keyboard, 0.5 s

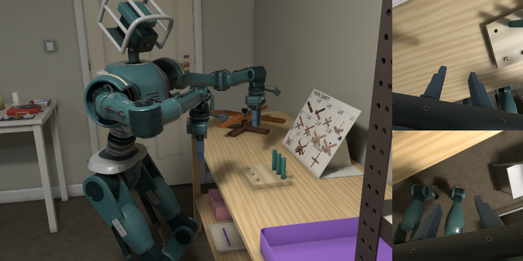R 1 487 1258, 0 100 0, -3 0 -100, 58. L 242 485 1605, 0 100 0, -43 0 -90, 40. Base. Camera 659, -1 31 95, 100 3 0

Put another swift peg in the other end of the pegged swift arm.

L> d39 f14 s131 e19
